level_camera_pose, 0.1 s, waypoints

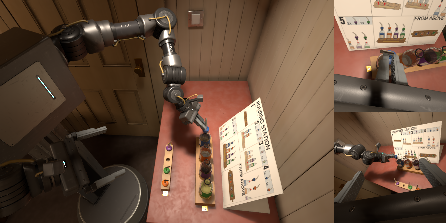R -179 429 231, 74 40 55, 46 30 -83, 110. L 103 738 508, 62 73 -30, -42 -1 -91, 7. Base. Camera 944, -6 77 63, 100 8 0
R455607308574540555546530417110 L526685377562573470458499409007 B500500500

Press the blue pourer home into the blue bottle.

R457607308573540555546531417110 L526685377558576471456500410000
